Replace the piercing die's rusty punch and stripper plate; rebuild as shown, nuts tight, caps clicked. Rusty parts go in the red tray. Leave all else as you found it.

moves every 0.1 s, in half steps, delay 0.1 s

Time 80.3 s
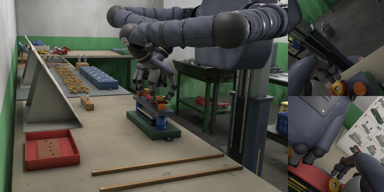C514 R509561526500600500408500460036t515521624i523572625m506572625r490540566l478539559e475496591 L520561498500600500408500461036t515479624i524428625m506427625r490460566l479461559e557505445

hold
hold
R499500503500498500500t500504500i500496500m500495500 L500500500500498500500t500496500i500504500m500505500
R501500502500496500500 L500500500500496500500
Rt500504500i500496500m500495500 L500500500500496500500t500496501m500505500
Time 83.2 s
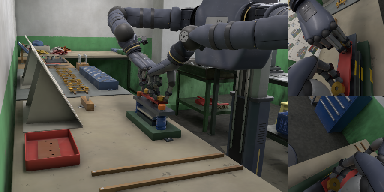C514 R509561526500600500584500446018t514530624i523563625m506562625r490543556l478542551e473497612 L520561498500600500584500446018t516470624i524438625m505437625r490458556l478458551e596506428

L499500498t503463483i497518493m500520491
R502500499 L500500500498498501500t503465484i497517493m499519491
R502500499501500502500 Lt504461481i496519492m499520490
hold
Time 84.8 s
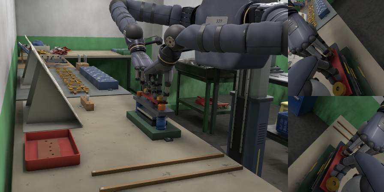C514 R508561526500600500539500408032t514523624i523570625m506569626r490541562l478540556e475486619 L519561498500600500539500408032t515477624i524430625m506430626r490459562l478460556e590508429

R505500518r500500502e504490509 L503500515t500498500r500500502
R539500522i500494499r500500502 L530500516r500500502
R554500526i500492499l501500501 L540498519t501494500r500501501l501500501
R548500510i500490498r500499501 L543498507t505493500r500501501
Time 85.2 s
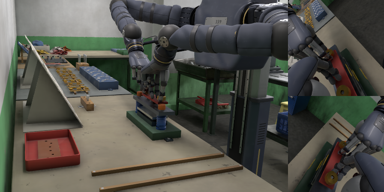C514 R507560528501600499536499407034t515524624i524576626m506570626r490541564l478540558e476485622 L518561501500600500537500407036t511481625i524430625m506430626r490459565l478460558e588509430

R532502476i500496499m501495498r500499501 L544500479t507491499
R505500458i500501500m501496498l500499501 L521500464t504495499l500501501
R481500465m500499500 L481500465t500501500
R466502479i500502501 L453502474m500501499
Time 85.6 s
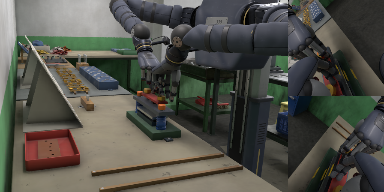C514 R514560525500600499537499407030t515524624i524567625m506569625r490540566l479539559e475484616 L526560498500600500537500407029t517473624i524430625m506429626r490460566l479461559e596509428

R459500482m500501501 L443502474m499507498
R453500496t492504500e501502509 L453502491i499502500m499509498
R455502519t490507499 L470502523i498507499
R482500534t496504500 L497502541m501500500e473496507
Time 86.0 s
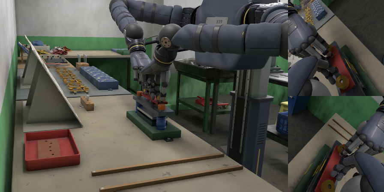C514 R506560523501600500536500407034t517521625i524570626m506570626r490540566l478539560e475485616 L516560495500600500537500407032t515476625i524427626m506431625r490460566l479461560e590510429

R521498534t500501500 L522498536i500501500m500499500
R547498529t502499500 L536496524
R557500529 L538498520i500499500m500499500
R547500509i500492498 L542500505t507496500
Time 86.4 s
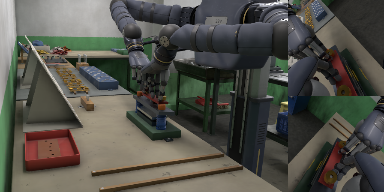C514 R507560528500600499536499407034t514525624i524577626m506571626r490540566l478539560e475485622 L518561501500600500537500407034t509480625i523431625m506431625r490460566l479461560e588509430

R531500474i500496499m500494498e496492449 L544498479t508493499
R505500458i500499500m500496498 L519498465t503496499
R482500466i500501500m500499499 L480500468t500499500
R466500479i500501500 L455502473t498501500
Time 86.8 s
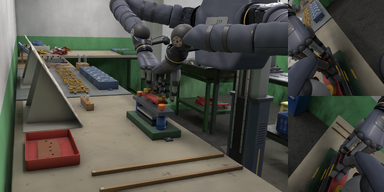C514 R514560525500600500537500407030t515524624i524569625m506570625r490540566l478539560e475484615 L526560498500600500537500407030t517475624i523430625m507430625r490460566l479461560e596509428

R459502482m500501501 L443502471m498505499e467494506
R455502495t492504499 L452504490m498509499e466496507
R456502521t492508499 L468504524i499506499
R481500535t497504500 L498502543i500504499m500501500
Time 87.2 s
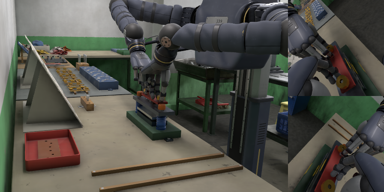C514 R506560523501600500537499407034t516521625i524569625m506570625r490540566l478539560e475485616 L516560495500600500537500407033t515476624i524427626m506430625r490460566l479461560e590509429

R521498534t501501500 L522496536i500501500m501499500
R548498528t502499500 L535496522
R558500528e504484499 L537498518
R547500509i500491499 L542500505t507496500
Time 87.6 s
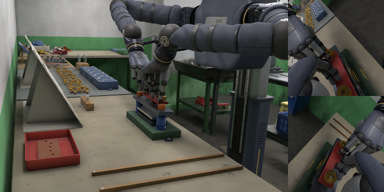C514 R507560528501600499536499407034t514525624i524577626m506571626r490540566l478539560e475485622 L518560501500600500537500407034t509480624i524431625m506431625r490460566l479461560e588509430

R531500474i500496500m501494498 L544498479t508492500
R505500458i500499500m500496499 L519498465t504495500
R480500468i500501500 L480500468t500499500
R466500479m499500500 L453502474e473498504
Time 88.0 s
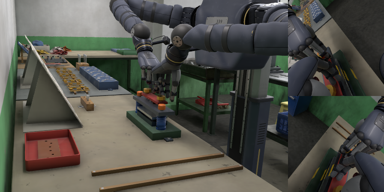C514 R514560525500600500537500407030t515524624i524568625m507570625r490540566l478539560e475484615 L526560498500600500537500407030t516475624i523431625m507430625r490460566l479461560e596509428

R459500482m500501500 L442502472m498505499e469496504
R455502495t492503499 L452504490t499501500i500501500m498508498
R455502519t491507499 L470504523i499506499
R481500535 L498500543m500501500
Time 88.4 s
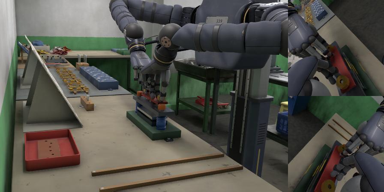C514 R506560523501600500537500407034t517521625i524569625m506570625r490540566l478539560e475485616 L516560495500600500537500407032t516476624i524427626m506430625r490460566l479461560e590509429

R521498534t500501500 L522496536i500501500m500499500
R548498528t502499500e503482505 L535496522
R557500529 L540500519
R547500509i500492499m500499500 L542500505t507496500
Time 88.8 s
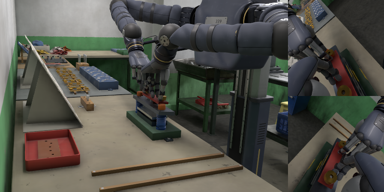C514 R507560528500600499536499407035t514524624i523577626m506571625r490540566l478539560e475484622 L518560501500600499537500407034t509480624i524431625m506431625r490460566l479461560e588509430

R531500474m501494499 L541498479t508493500i500499500
R505500458i500499500m500496499 L519498465t503496500
R480500468i500501500 L480502468t500499500e502496499
R466502479 L453502474e473498504
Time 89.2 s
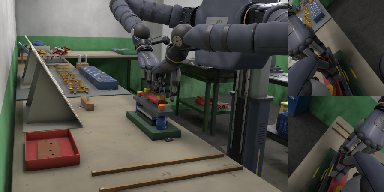C514 R514560525500600500537500407031t515524624i524569625m506570625r490540566l478539560e475484615 L526560498500600500537500407031t517476624i524430625m506430625r490460566l479461560e596509428

R460502481t497502500m500501500 L443502471t499501500e467498506
R455502495t492504500 L453504491m499509499
R456500521t492508499 L470502523i498507499m500504500
R481498535e506496547 L497500541m500501500
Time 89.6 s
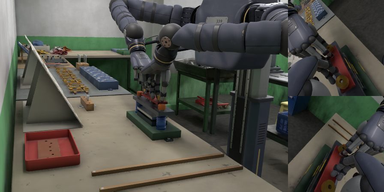C514 R506560523501600500537500407035t516521625i524570625m506570625r490540566l478539560e475485616 L517560495500600500537500407033t516476624i525427626m506430625r490460566l479461560e590509429

R521498534t501501500e505488521 L522498536i500501500m500499500
R548498528 L535496522
R557500526t502499500i501495499 L537500518
R546500507i501491499m500499500 L541500506t506495500
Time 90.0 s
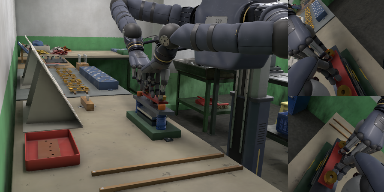C514 R508560528500600499537499407034t514525624i523577626m506571625r490540566l478539560e475484622 L519560501500600500537500407034t510480625i524431625m506431625r490460566l479461560e588508430

R531502474i500496500m501494499 L544498479
R505500458i500500501 L521498464
R482500466m500499500 L480502468t500499500
R466502479i500501500e499498496 L453502474t499500500
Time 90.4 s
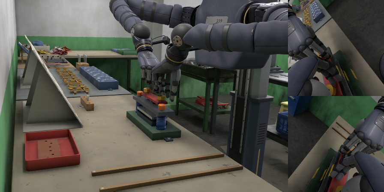C514 R514560525500600500537500407030t515524624i524569625m507570625r490540566l478539560e475484615 L526560498500600500537500407030t516476625i524431625m506430625r490460566l479461560e596508428

R459500482t497502500 L442502472t499501500
R467500491t492503500 L463502485m499509498
R495502513t490507499 L499502513i498506499m500504499
R513500523t494507499 L521502527i498506499m500501500
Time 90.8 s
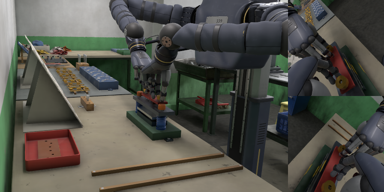C514 R507560523501600500536500407035t518519625i524569625m506569625r490540566l478539560e475484615 L518560495501600500537500407033t515476625i525426626m506430625r490460566l479461560e591509429

R514498517t497505499 Li499504499m500499500
Rt501502500 L506498508i500501500
R497500502t503499500 Li501499500e497492499
hold
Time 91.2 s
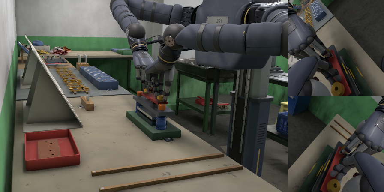C514 R510560526500600500537499407029t512526624i524569625m506569625r490540566l478539560e475484618 L521560498500600500537500407030t515476625i523432625m506431625r490460566l479461560e591509429

hold
R503500501
L501498502
hold
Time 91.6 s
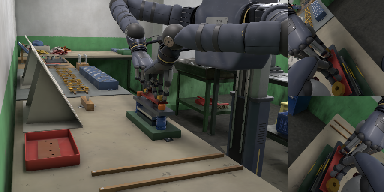C514 R509560526500600500537500407030t514524624i524569625m506569625r490540566l478539560e475484619 L520560498500600500537500407031t515476625i524430625m506431625r490460566l479461560e591508429

hold
hold
hold
R500500500
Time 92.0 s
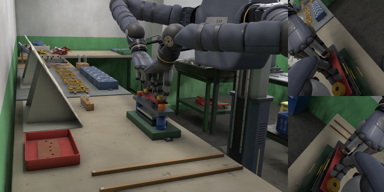C514 R509560526501600500537500407030t514524624i524569625m506569625r490540566l478539560e475484619 L520560498500600500537500407031t515476625i524430625m506431625r490460566l479461560e591508429

hold
hold
R473502504 L480500506
R454502510 L465500512
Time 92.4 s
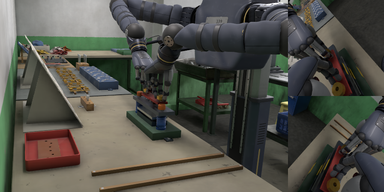C514 R508560526500600500537500407030t514524624i524569625m506569625r490540566l478539560e475484619 L520560498500600500537500407031t515476625i524430625m506431625r490460566l479461560e591508429

R483500517e504494517 L486500515
R524500520e503484505 L517500517t500497499
R550500524i499493499 L536500517t501496499
R555500523i500491499 L542500515t503495499
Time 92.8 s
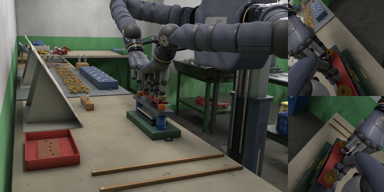C514 R507560528501600499537499407034t514524624i524576626m506570625r490540566l478539560e476484622 L518560501500600500537500407035t511480624i524430625m506431625r490460566l479461560e587508430

R541500493i499492498 L544498494t506493499
R520500462i500499500 L536498468t505492499
R492500460i500502500 L501500463t501498500
R472500473 L465502471t499501500
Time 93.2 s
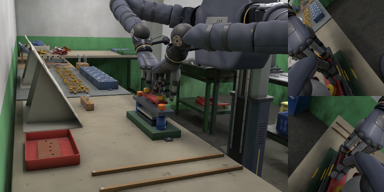C514 R514560525500600500537500407030t515524624i523568625m506570625r490540566l478539560e475483616 L526560497500600500537500407029t516474624i524430625m506429625r490460566l479461560e596508428

R463500482t499501500e499498498 L446502471t499502501
R455502485t494503500 L444502475m499509499
R455502505t491506499 L457502505i498504500m499508499
R466500531t493507499 L482502537i498507500m500502500e464500508
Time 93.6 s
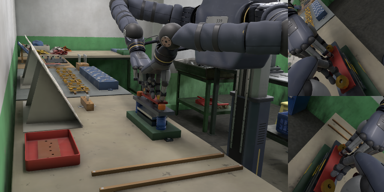C514 R506560522501600500537499407034t516521625i524569625m506570625r490540566l478539560e475484615 L516560494500600500537500407033t515476624i525426626m506430625r490460566l479461560e591509429

R500498539t499502500 L511500541i499503500m500499500e485496503
R536496531t501500500 L529496528i500501500e508492497
R554500526t502499500 L537498518i500499500e517494496
R556502522i501493499 L541500513
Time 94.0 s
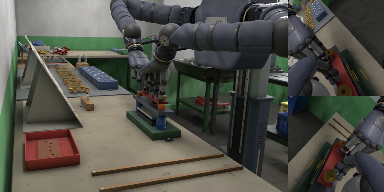C514 R507560528501600499536499407034t514525624i523577626m506570625r490540566l478539560e476484622 L518560500500600499537499407033t510479625i524431626m506430625r490460566l479461560e587508430

R541500493i500492499 L543498492t507495500
R521500464i500498500e495492440 L536498471t506494499
R493500461 L501500466t501498500
R472502473i500501500 L463502472t499500500
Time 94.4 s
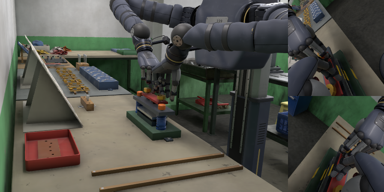C514 R514560525500600500537500407030t515524624i524569625m506570625r490540566l478539560e475482616 L526560498500600500537500407031t516475624i524430626m506429626r490460566l479461560e596507428

R460502481500500500500i500501500 L445502473
R455500485 L444504475m498508499
R455502505t491505499 L460504506m499508498
R466502531t494506499 L482502537i499507499m500502500
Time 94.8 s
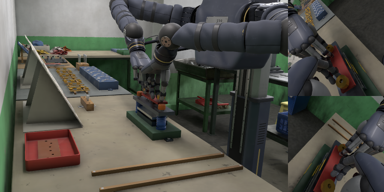C514 R506560523500600500537500407033t516521625i524570625m506570625r490540566l478539560e475484615 L516560494500600500537500407032t515476625i524427626m506430626r490460566l479461560e591508429

R502498538t499502500 L511498541i500502499m500499500
R538496530t501500500e504484512 L530496530
R554500526e503482501 L537498518i500499500m500499500
R556502522t501499500i501492499e501488502 L541500513
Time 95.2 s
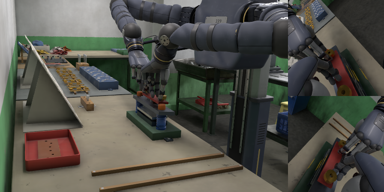C514 R507560528500600499536499407034t514524624i523577626m506570625r490540566l478539560e475484622 L518560501500600499537500407034t509479625i524431625m506430625r490460566l479461560e587508430

R541500493i500492499e498494470 L543500492t508495500
R521498464i500498500e496496442 L536498471t507493499
R493500461 L501500466t502498500
R472502473i500501500 L465502471t499500500e482496503
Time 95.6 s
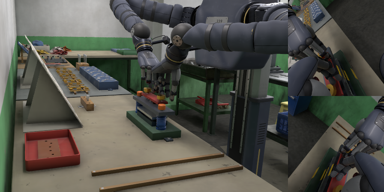C514 R514560525500600500537500407031t515524624i524569625m506570625r490540566l478539560e475482616 L526560498500600500537500407031t517475624i524430625m506429626r490460566l479461560e596508428

R460502481i500501500 L445502473e469498504
R455502485t495503500 L444504475m499508498e466498507
R456502506t492506499 L460504506m500507498
R466500531t494507499 L482502537i498507499m500502500
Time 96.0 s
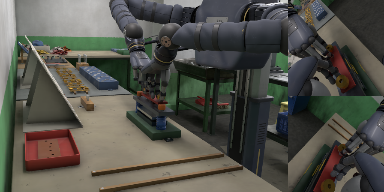C514 R506560523500600500537500407034t516521625i524570625m506570625r490540566l478539560e475483615 L516560494500600500537500407032t515476624i524427626m506430625r490460566l479461560e590508429

R502498538t499502500 L510498542i499502500m500499501
R538498530t501500500 L529496528
R553500524e503482501 L537498518i501499500m500499500
R555500520t501499500i501493499e502482496 L541500513
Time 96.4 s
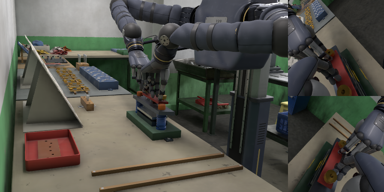C514 R507560528500600499536499407034t514525624i523577626m506570625r490540566l478539560e476484622 L518560501500600499537500407034t510479624i523431625m506430626r490460566l479461560e587508430

R541500493i500492499 L543498492t507495500
R521500464i500498500 L536498468t506493499
R493500461 L499500464t502498500
R472502473i500501500 L463502472t499500500
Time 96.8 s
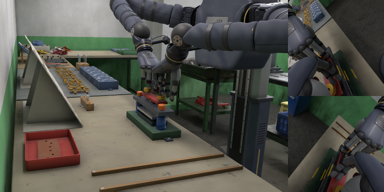C514 R514560525500600500537500407030t515524624i524569625m506570625r490540566l478539560e475482616 L526560497500600500537500407031t516475624i524430625m507429626r490460566l479461560e596507428

R460500481i500501500 L446502474t499501500m499503499
R455500485 L445504477m498509498
R453502506t491506499 L460502506i498504500m499508498
R466502531t494507499e504504548 L482502537i498507499m500502500e464498508
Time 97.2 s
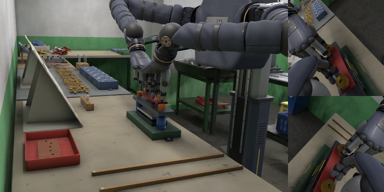C514 R506560523500600500537500407034t516521625i524569625m506570625r490540566l478539560e475484615 L516560494500600500537500407033t515476624i525426626m506430625r490460566l479461560e591508429

R502500538t499502500 L508500540i499503499m500499500e482490503
R538496530t501500500 L529496528i500501500e508492497
R553498527 L537498518i500499500m500499500
R556502522t501499500i501492499 L541500513
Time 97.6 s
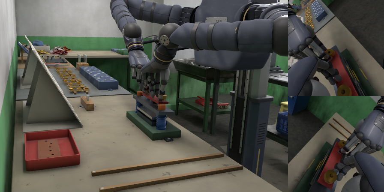C514 R507560528500600499536499407034t514525624i523577626m506570625r490540566l478539560e476483622 L518560501500600499537500407034t510480624i524431625m506430625r490460566l479461560e587507430

R541502493i500492499 L544498494t507495500i500499500
R520500462i500498500m501494499 L536498471t506493500
R492500460e496498459 L499500464t501498500
R472502473i500501500m500500499e500498483 L465502471t499500500
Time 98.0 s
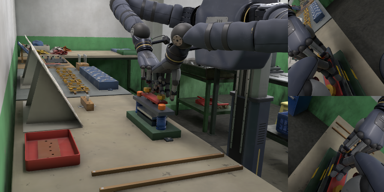C514 R514560525500600500537500407030t515524624i524569625m507569625r490540566l478539560e475482616 L526559498500600500537500407030t516475624i524430625m506430625r490460566l479461560e596507428

R461500483m500501500 L445502473
R457500486t494503500 L444502475m499508499
R455502505t491506499 L460502506m499508499
R466500531t494507499 L483502539i499506499m500502500
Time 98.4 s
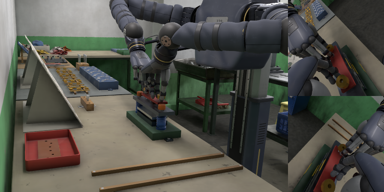C514 R506560523500600500537500407034t516521625i524569625m507570625r490540566l478539560e475483615 L516559494500600500537500407032t515476624i524427626m506430625r490460566l479461560e591508429

R502498538t499502500 L510500542i500502500m500499500
R538498530t502500500e504486512 L529496528e509492496
R554500526t502499500e502482503 L537498518
R552502522i501493499e503488498 L535500515
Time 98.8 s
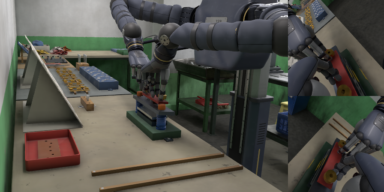C514 R507560528500600499536499407034t514525624i523577626m507571625r490540566l478539560e476483622 L519560501500600499537499407035t511481625i524431625m506430625r490460566l479461560e587507430

R519500499i500493499 L515500497t505493499
R483500475i500498500m500494499 L490498475
R479502476i499500500 L484500477t500499500
R491502487i500501500
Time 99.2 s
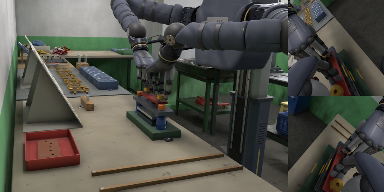C514 R509560527500600500537500407030t515524624i524569625m507570626r490540566l478539560e476482619 L520559499500600500537500407030t516475624i524431625m506430625r490460566l479461560e591507429

Rm500500499 L501500497
R506498501m500501500
hold
L500500500
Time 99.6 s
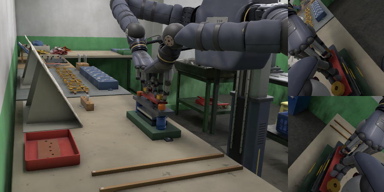C514 R509560526500600500537500407030t515524624i524570625m507569625r490540566l478539560e475482618 L520560498500600500537500407030t515476624i524431625m506430625r490460566l479461560e590507429

hold
R499500498
hold
L500500500
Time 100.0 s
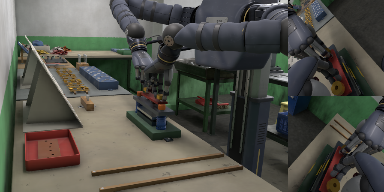C514 R509560525500600500537500407030t515524624i524570625m507570625r490540566l478539560e475482618 L520560498500600500537500407030t515476624i524431625m506430625r490460566l479461560e591507429

hold
hold
hold
R471500508 L480500509
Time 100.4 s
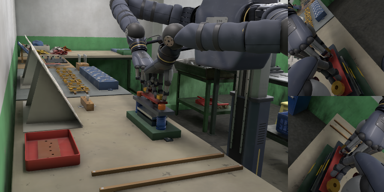C514 R509560526500600500537500407030t515524624i524570625m507570625r490540566l478539560e475482618 L520560498500600500537500407030t515476624i524431625m506430625r490460566l479461560e591507429

R451500514 L464500518
R483500517 L484500519
R526500521e503486505 L517500515
R550500524i499493499e503480501 L537498515
